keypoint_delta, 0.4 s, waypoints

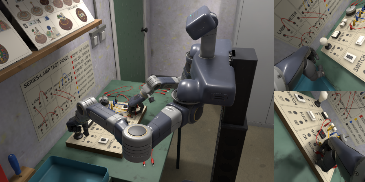R -48 837 1181, -1 99 12, -100 0 -9, 0, tips 17 36 107, 18 59 108, 6 44 72, -10 40 64, -21 39 58. L -292 714 864, 0 100 0, 73 0 -68, 10, tips 18 -29 106, 18 -65 108, 6 -43 74, -10 -41 66, -22 -39 59. Base. Camera 874, -2 50 87, 100 5 0

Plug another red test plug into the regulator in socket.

R501500490496501499505501501t501502499i500498500m500500501r500500500l501500500 L500500500496500503503500497t500500500i500500500m500500500r500500500l500500500 B500500500
